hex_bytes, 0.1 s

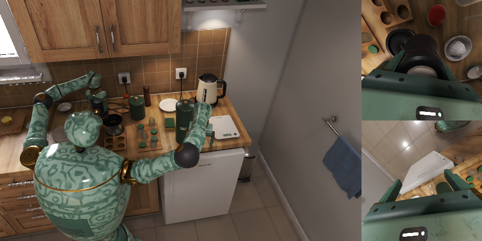R 117 959 904, 0 100 0, -99 0 16, 110. L -485 1027 1253, -1 100 -6, -96 1 28, 80. Base. Camera 1215, 2 67 74, 100 -2 0

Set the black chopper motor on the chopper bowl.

8008008008008008000007D87578098008008005D4800800800
